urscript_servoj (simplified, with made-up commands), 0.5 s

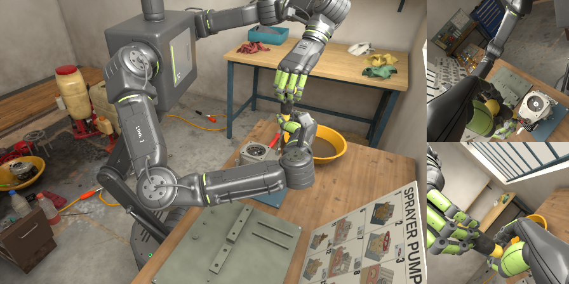R joints 40 43 -32 85 134 -74 15, 448 -129 1082, -63 78 -7, 78 62 -6, 17, tips 18 29 124, 23 60 125, 6 60 125, -10 43 56, -22 42 51. L joints 104 0 -86 59 132 -82 -60, 443 -125 1148, -1 0 -100, 52 86 -1, 22, tips 11 -30 123, 22 -65 125, 5 -68 125, -13 -61 122, -28 -63 109. Torso joints 452. Base. Camera 446 -794 1476, -24 77 -60, 96 28 -2
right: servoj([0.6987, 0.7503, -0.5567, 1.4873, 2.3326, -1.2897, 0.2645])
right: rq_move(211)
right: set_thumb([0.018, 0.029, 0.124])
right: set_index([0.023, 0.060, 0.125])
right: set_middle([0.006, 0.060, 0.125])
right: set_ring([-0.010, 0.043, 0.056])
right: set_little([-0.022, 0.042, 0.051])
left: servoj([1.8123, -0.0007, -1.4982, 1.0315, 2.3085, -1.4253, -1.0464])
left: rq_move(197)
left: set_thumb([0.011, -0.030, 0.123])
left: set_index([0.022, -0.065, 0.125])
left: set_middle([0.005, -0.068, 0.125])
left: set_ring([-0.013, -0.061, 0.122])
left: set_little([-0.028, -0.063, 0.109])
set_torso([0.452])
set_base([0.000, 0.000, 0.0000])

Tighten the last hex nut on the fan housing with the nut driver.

right: servoj([0.6992, 0.7527, -0.5548, 1.4940, 2.3363, -1.2892, 0.2672])
right: rq_move(248)
right: set_thumb([0.018, 0.037, 0.122])
right: set_index([0.022, 0.056, 0.124])
right: set_middle([0.007, 0.057, 0.124])
left: servoj([1.8115, -0.0050, -1.4954, 1.0248, 2.3058, -1.4400, -1.0623])
left: rq_move(237)
left: set_thumb([0.007, -0.052, 0.115])
left: set_index([0.021, -0.051, 0.120])
left: set_middle([0.005, -0.056, 0.121])
left: set_little([-0.028, -0.064, 0.109])
